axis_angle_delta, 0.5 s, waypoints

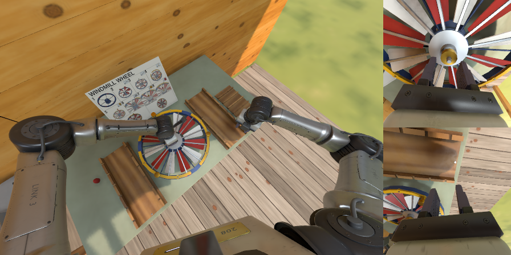R 384 -322 194, 0 0 -100, -76 -66 -1, 37. L 434 41 129, 0 -1 -100, -96 -29 0, 45. Base. Head -15 69. Camera 214 -15 802, 35 -9 -93, -26 -97 0

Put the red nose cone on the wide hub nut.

right position: 0.0 0.0 0.0
left position: -3.5 17.9 1.5; rotation: 0.01 0.01 1.00 34.3
base: 0.0 0.0 0.0
